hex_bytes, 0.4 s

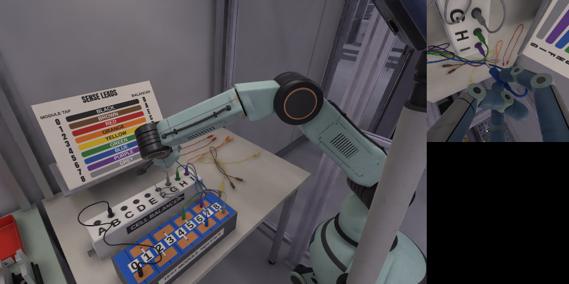R -138 490 652, 2 72 69, -24 -67 70, 20, tips 0 28 102, 11 5 144, -13 7 145. Base. Camera 742, 2 54 84, 100 -3 0

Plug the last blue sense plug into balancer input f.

B24582A6E85479EB20F73800800800800800800800800800800800800
